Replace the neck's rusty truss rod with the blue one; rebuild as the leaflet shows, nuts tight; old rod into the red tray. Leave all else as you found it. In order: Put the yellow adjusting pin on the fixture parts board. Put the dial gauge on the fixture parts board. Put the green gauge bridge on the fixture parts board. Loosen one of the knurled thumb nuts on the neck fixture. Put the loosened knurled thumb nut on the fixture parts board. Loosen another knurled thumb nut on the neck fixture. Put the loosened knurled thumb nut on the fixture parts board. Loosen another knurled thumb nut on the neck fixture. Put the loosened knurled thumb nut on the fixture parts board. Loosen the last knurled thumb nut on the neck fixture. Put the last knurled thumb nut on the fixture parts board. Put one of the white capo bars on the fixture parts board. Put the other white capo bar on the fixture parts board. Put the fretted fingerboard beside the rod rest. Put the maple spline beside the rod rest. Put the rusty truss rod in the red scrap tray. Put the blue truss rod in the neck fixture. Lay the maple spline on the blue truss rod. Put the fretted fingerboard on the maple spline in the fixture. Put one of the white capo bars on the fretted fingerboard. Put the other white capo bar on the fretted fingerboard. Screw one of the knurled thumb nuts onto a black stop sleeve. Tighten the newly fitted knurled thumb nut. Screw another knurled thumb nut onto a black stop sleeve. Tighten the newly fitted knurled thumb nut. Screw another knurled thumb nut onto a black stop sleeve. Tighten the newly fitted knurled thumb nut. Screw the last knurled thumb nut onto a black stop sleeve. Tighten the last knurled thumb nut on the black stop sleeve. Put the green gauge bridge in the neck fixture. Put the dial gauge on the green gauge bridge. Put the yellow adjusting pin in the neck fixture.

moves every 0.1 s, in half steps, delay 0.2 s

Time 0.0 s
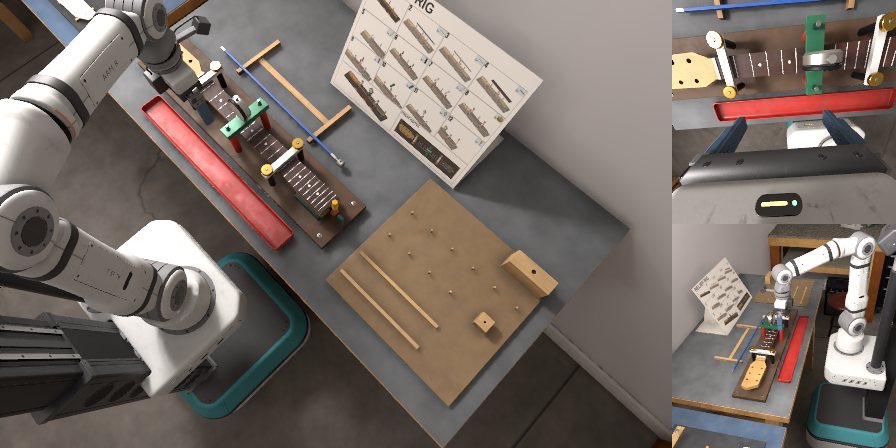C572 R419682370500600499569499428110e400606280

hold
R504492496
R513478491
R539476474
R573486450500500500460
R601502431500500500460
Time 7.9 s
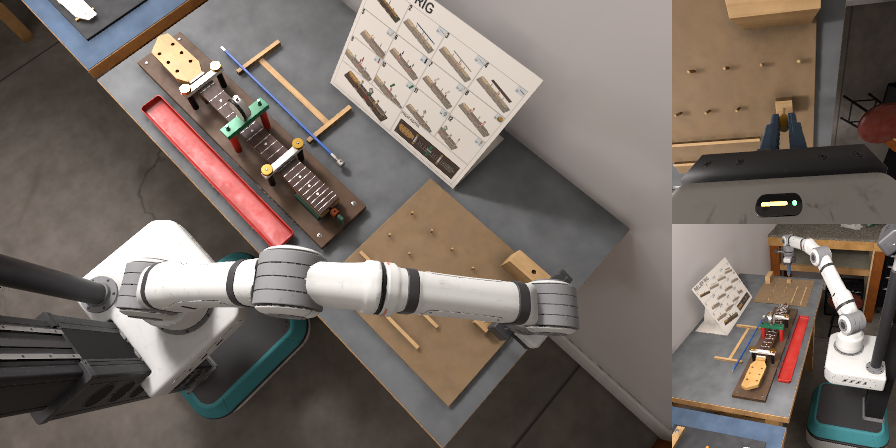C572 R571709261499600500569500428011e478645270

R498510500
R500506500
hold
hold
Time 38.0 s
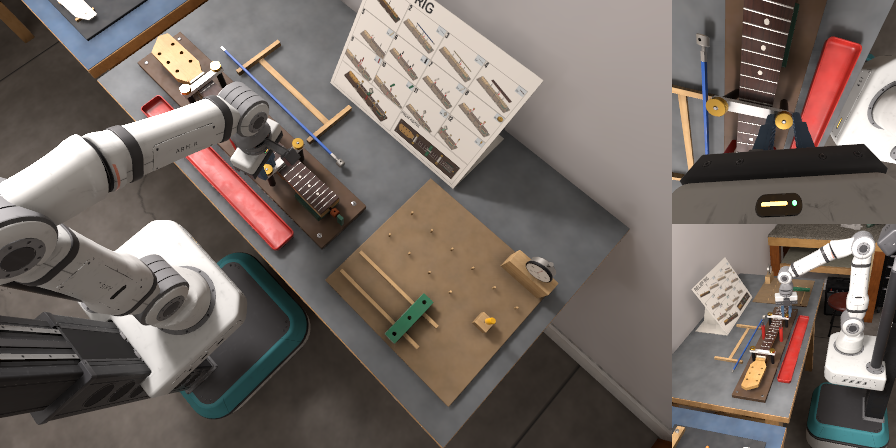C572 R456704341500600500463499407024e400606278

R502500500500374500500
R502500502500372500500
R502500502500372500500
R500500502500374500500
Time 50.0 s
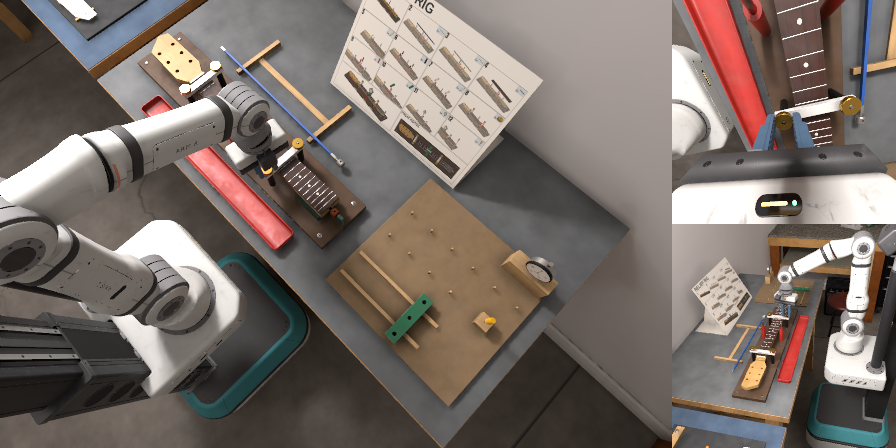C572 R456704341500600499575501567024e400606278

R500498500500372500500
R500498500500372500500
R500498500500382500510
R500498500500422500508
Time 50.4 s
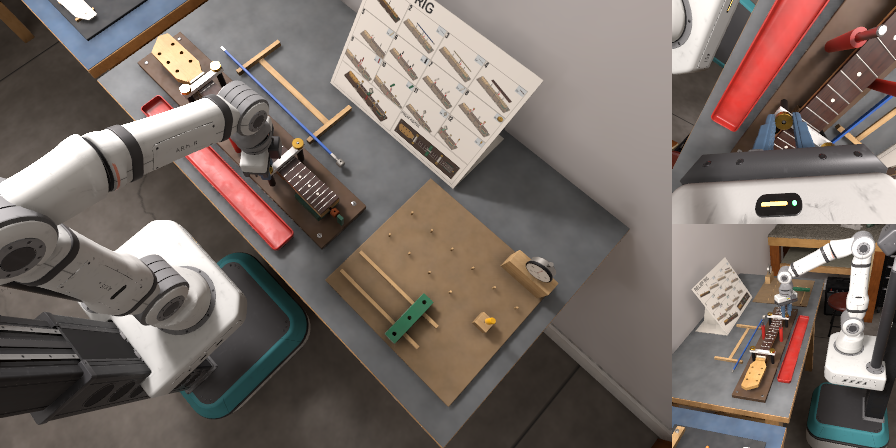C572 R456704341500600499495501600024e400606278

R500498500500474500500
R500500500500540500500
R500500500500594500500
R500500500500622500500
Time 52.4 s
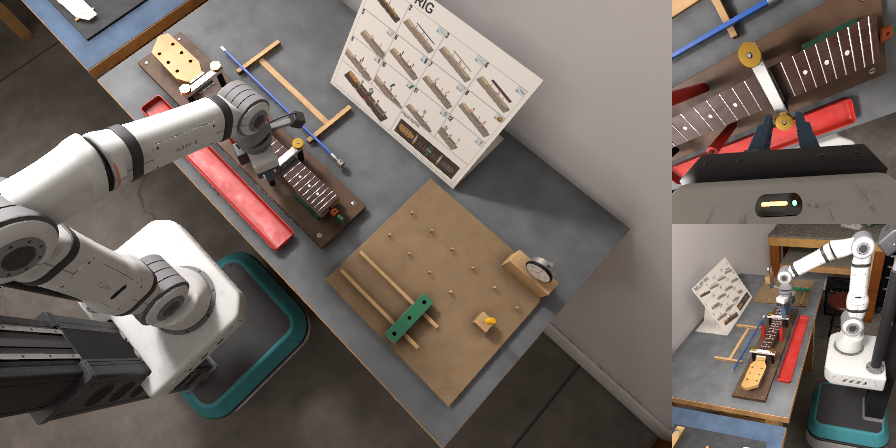C572 R456704341500600499531499405032e400606278

R500500500500626500500
R500500500500626500500
R498500500500626500500
R498500500500626500500
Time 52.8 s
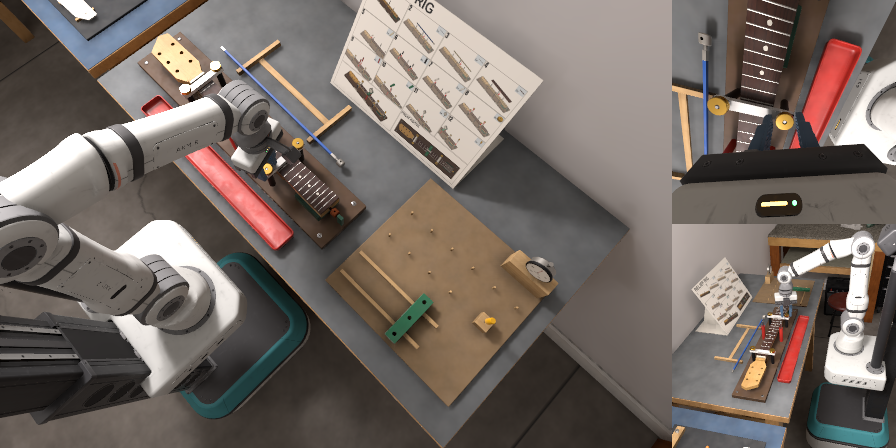C572 R456704341499600499445499417032e401606278

R500500500500618498468
R500500500500580498500
R500500500500536500500
hold
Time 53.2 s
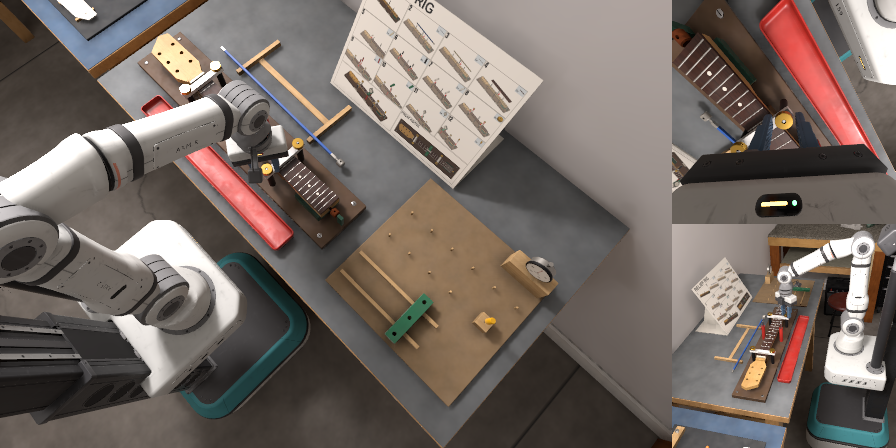C572 R456704341500600499401499489032e400606278

hold
hold
hold
R500498500500450500500
R500498500500400500500
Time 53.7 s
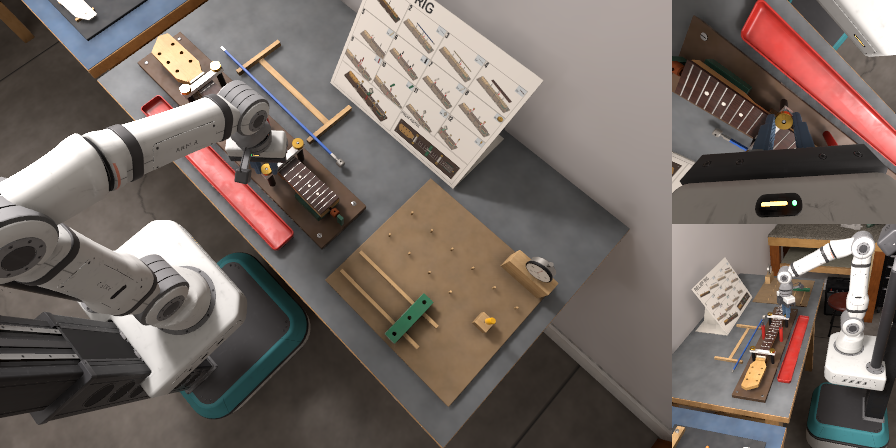C572 R456704341500600499400500505024e400606278

R500498500500374500500
R500498500500374500500
R502498500500374500500
R502498500500374500500
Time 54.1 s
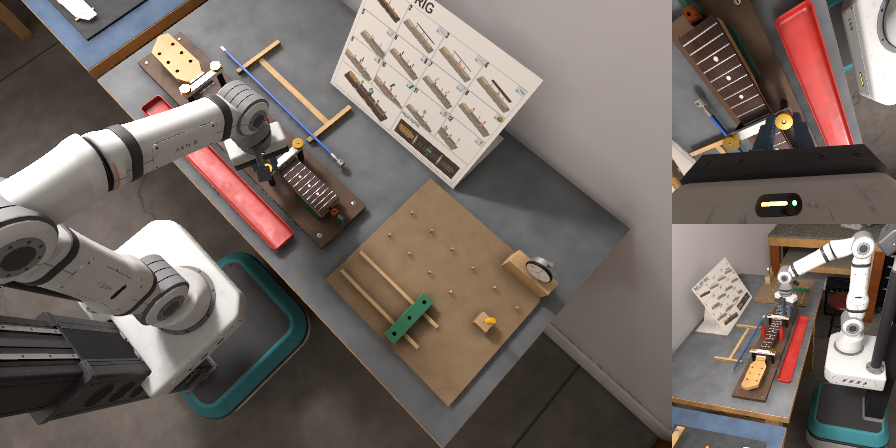C572 R456704341500600499413499451024e400606278

R502498500500374500500
R502498500500372500500
R502498500500372500500
R502498500500374500500
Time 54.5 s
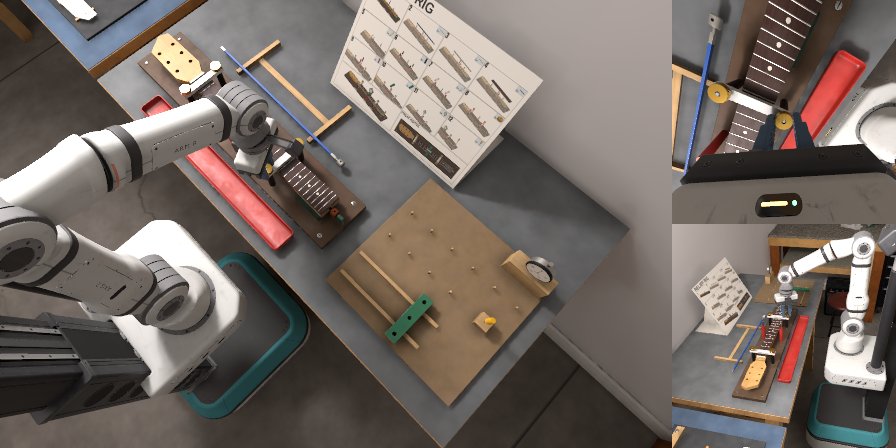C572 R456704341500600499483499401024e400606278

R502498502500374500500
R502498502500374500500
R502498502500374500500
R502498502500374500500
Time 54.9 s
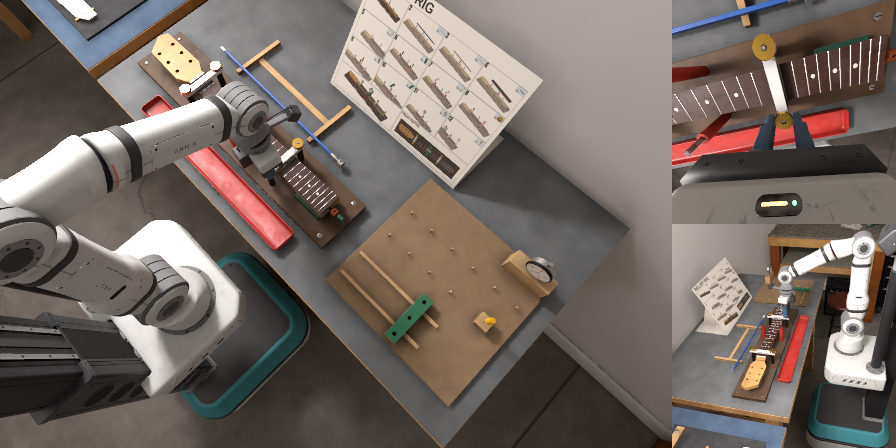C572 R456704341500600499567500425024e400606278

R500498502500372500500
R500498502500372500500
R500498502500374500500
R500498502500374500500
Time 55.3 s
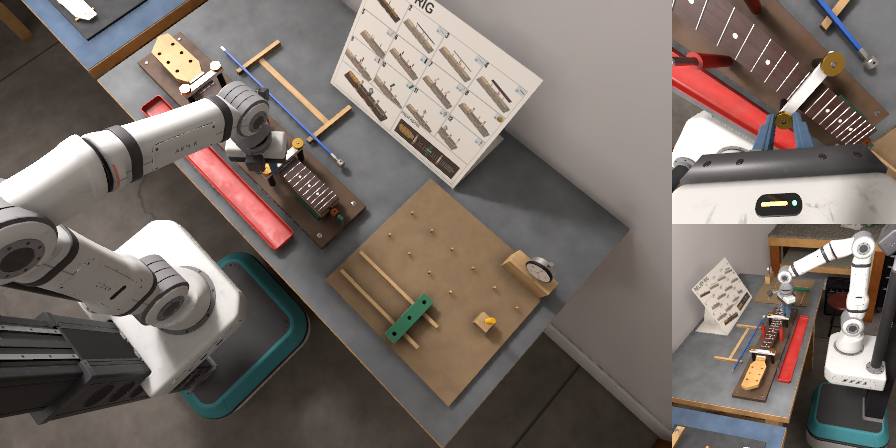C572 R456704341500600499600500506024e400606278

R500498502500374500500
R500498502500374500500
R500498502500374500500
R498498502500372500500
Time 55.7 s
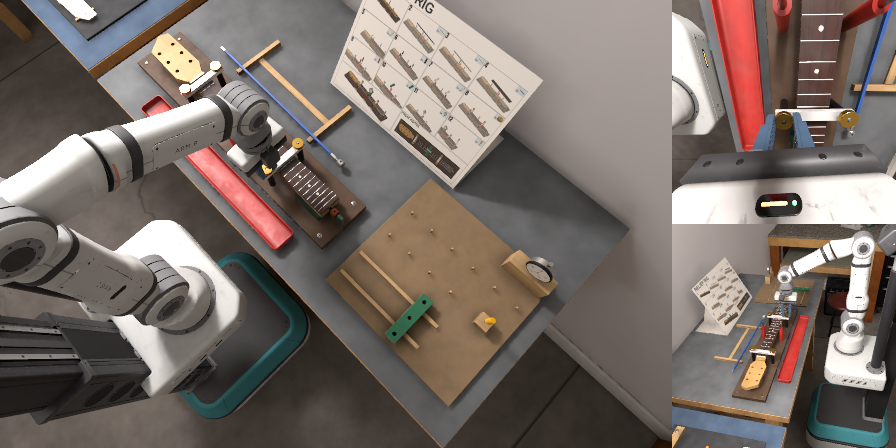C572 R456704341500600499558501582024e400606278

R498498500500372500500
R498498500500382500510
R498498500500422500508
R500498500500474500500
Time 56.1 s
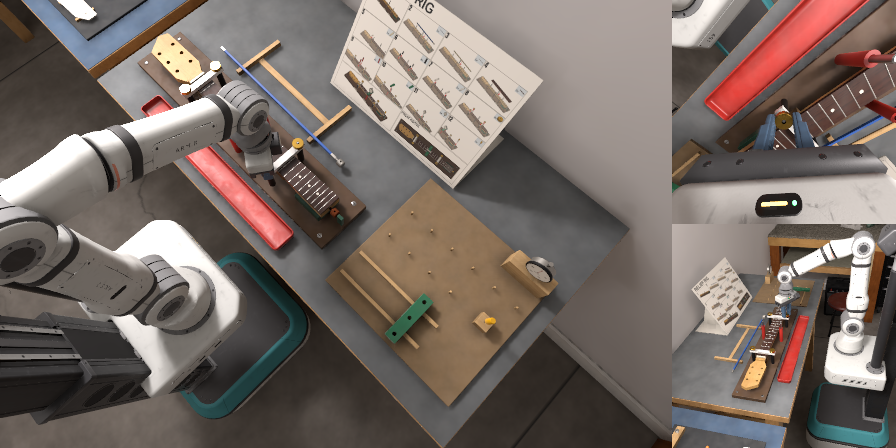C572 R456704341500600499472501596024e400606278

R500500500500542500500
R500500500500594500500
R500500500500620500500
R500500500500626500500
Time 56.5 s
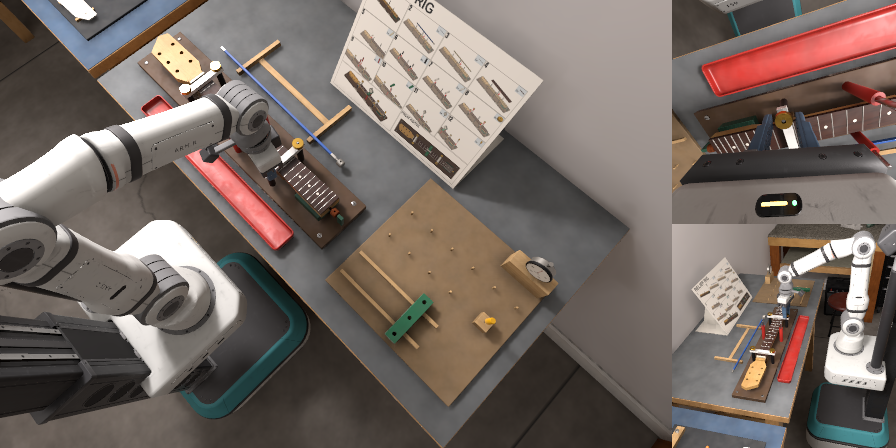C572 R456703341500600499451501587032e400606278

R500500500500628500500
R500500500500628500500
R500500500500626500500
R500500500500626500500
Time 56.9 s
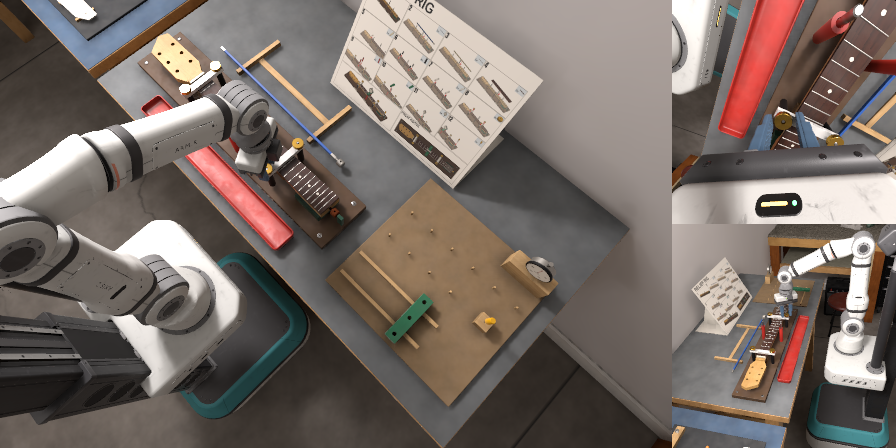C572 R456704341500600499536501593032e400606278

R500500500500626500500
R500500498500626500500
R500500500500626500500
R500500500500626500500
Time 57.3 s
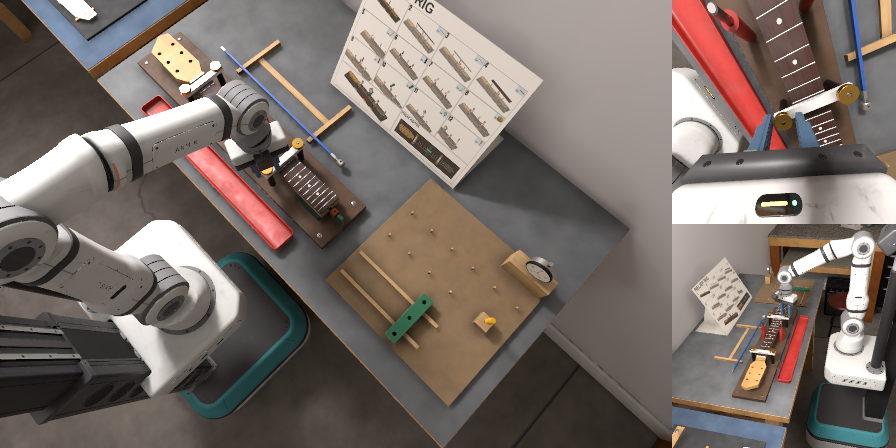C572 R456704341500600499595500531032e400606278

R500498500500626500500
R500498500500628500500
R500500500502628500500
R500500500502626500500
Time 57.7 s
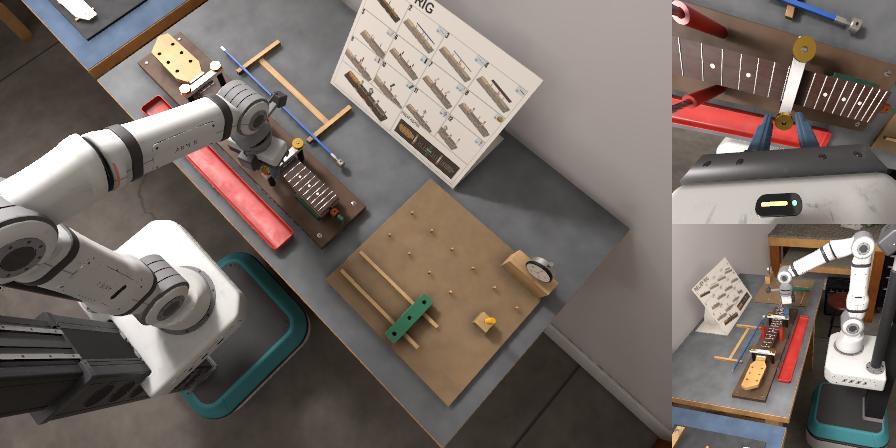C572 R456704341500600499583500445032e400606278

R500500500500626500500
R500500500500626500500
R500500500500626500500
R500498498500626500500
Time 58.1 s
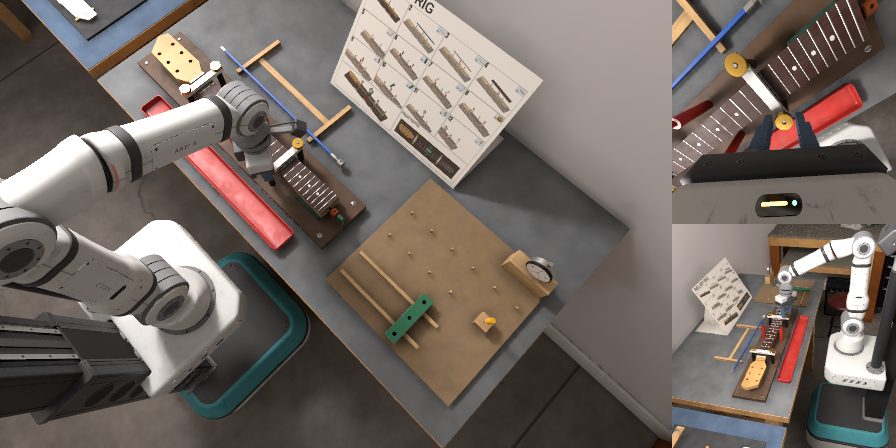C572 R456703341500600499509499400032e400606278

R500498500500626500500
R500500500500626500500
R500500500500626500500
R500500500500620500468
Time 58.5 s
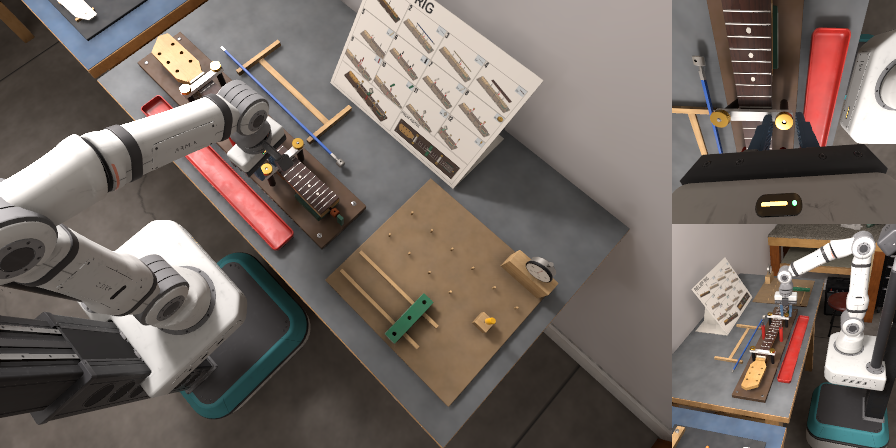C572 R456703341500600499428499431032e400606278

R500500500502580500500
R500500500502526500500
R500500500500458500500
R500500500500406500500
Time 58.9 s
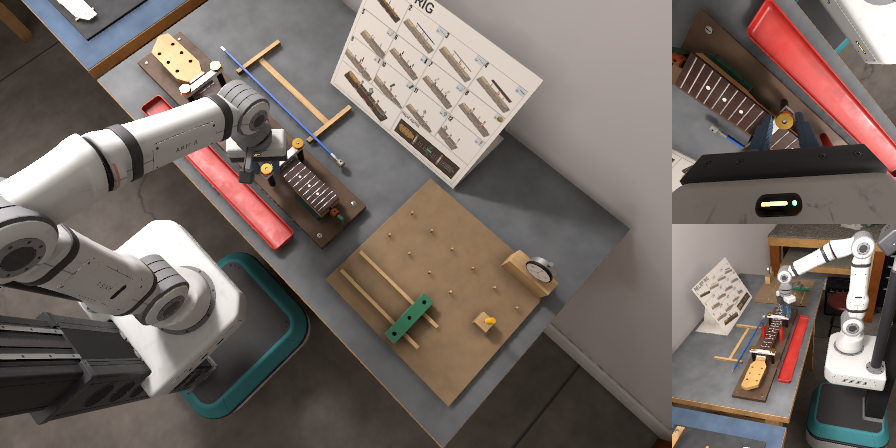C572 R456703341500600499400500501028e400606278

R500500500500378500500
R500500500500372500500
R500500500500372498500
R500500500500374500500
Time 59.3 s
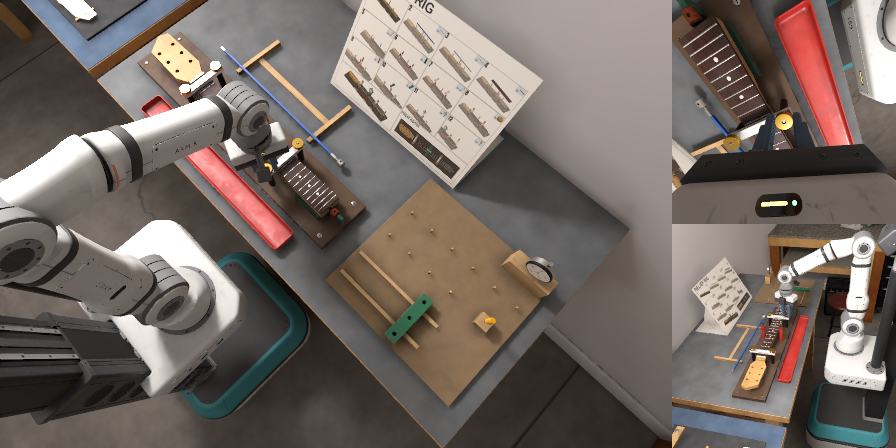C572 R456703341499600500412499452025e400606278

R500500500500374500500
R500500500500374500500
R500500500500372500500
R500500500500372500500
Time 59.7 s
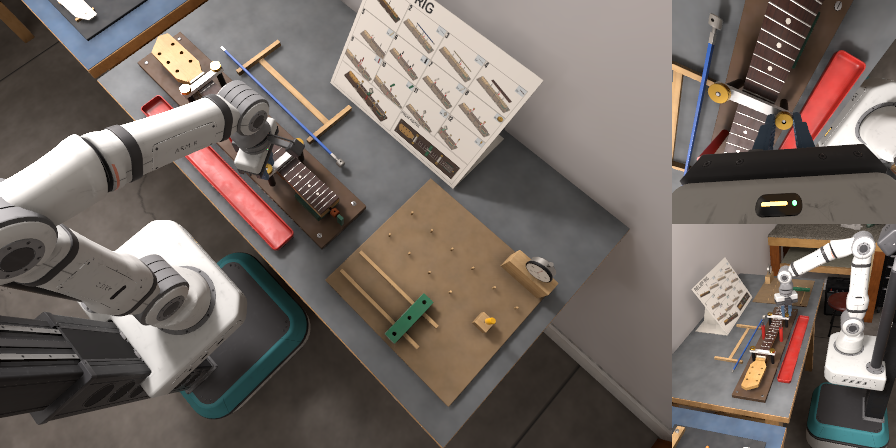C572 R456703341500600499483499401025e400606278

R500500502500374500500
R500500502500374500500
R500500502500374500500
R500500502500374500500
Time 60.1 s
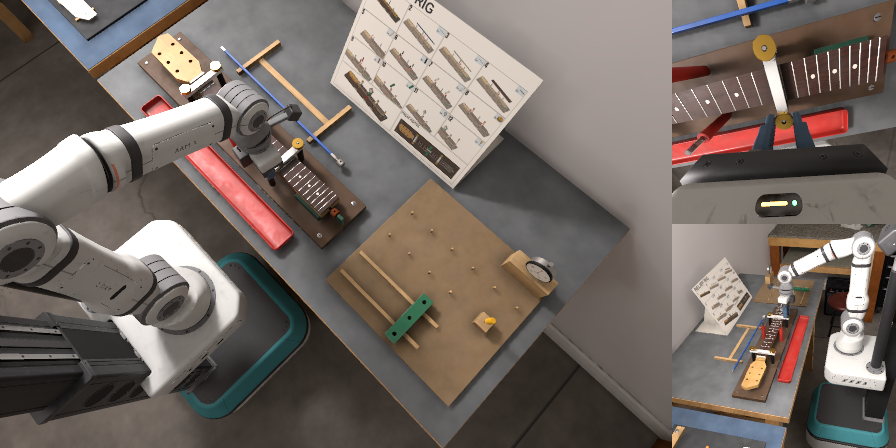C572 R456703341500600499567500426025e400606278

R500500502500374500500
R500500502500372500500
R500500502500372500500
R500500502500374500500
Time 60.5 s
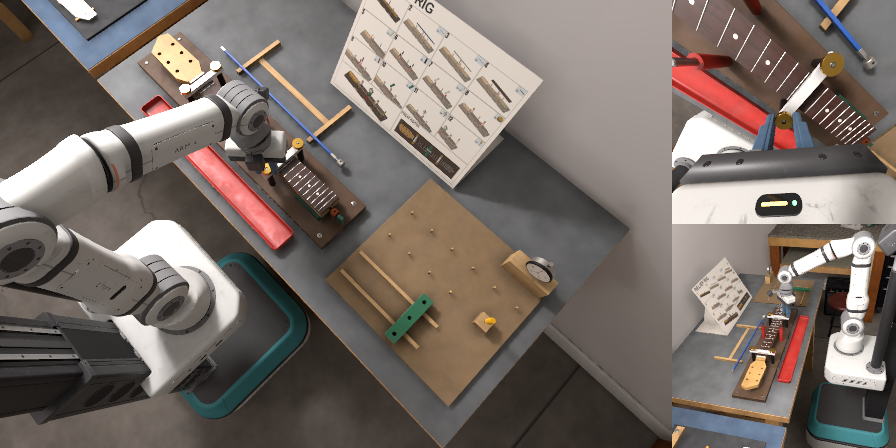C572 R456703341500600499600500505025e400606278

R500500500500374500500
R500500500500374500500
R500498500500374500500
R500496500500374500500
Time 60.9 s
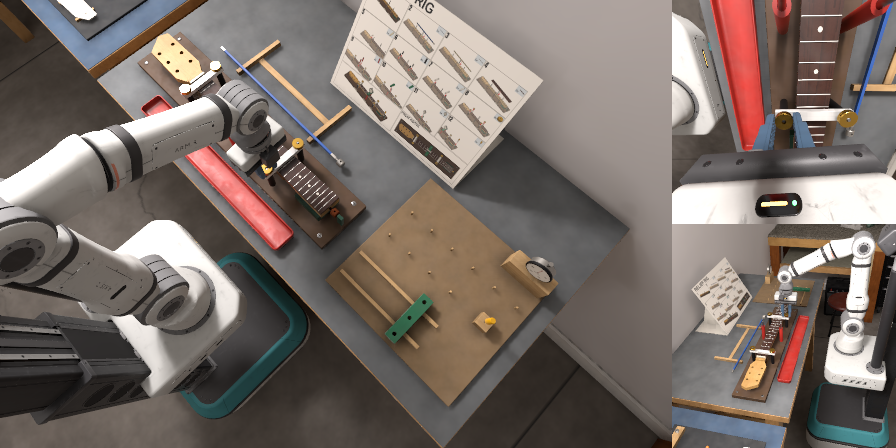C572 R456703341500600499558501582025e400606278

R500494500500372500500
R500494500500382500500
R500496500500424500500
R500500500500468500500
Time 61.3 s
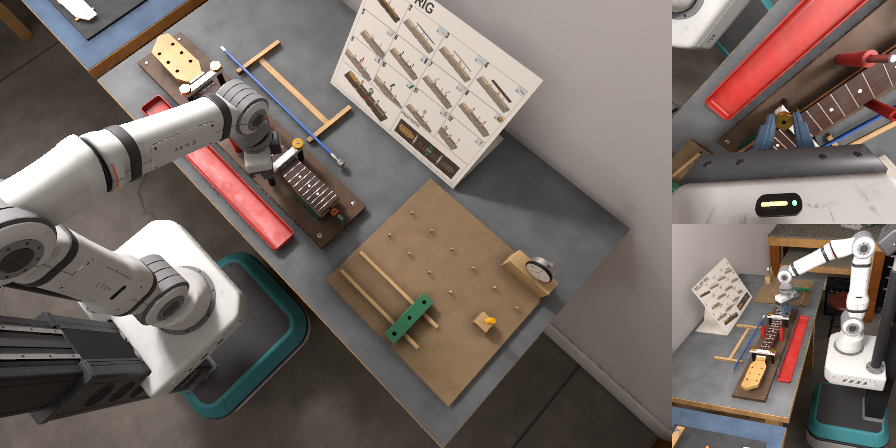C572 R456703341500600499472501596025e400606278

R500500500
hold
R500496500
R500482500
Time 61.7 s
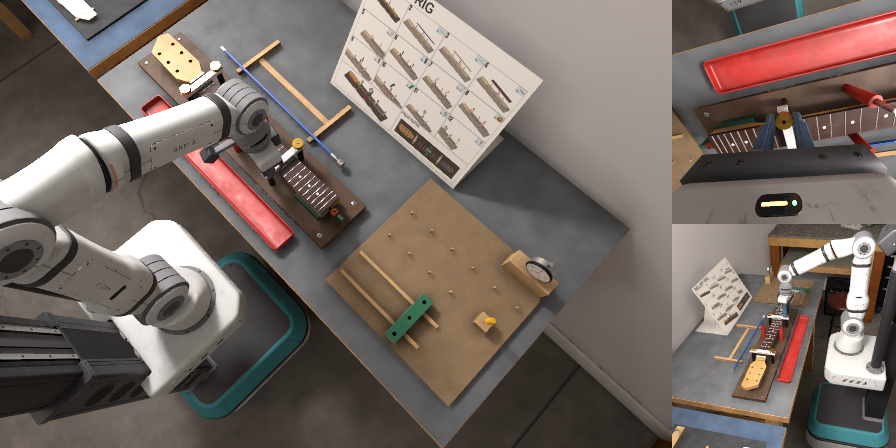C572 R456702341500600499441501581025e400606277

R504468498500506500500
R517466490500522500500
R534476482500544502500
R556494474500566502500
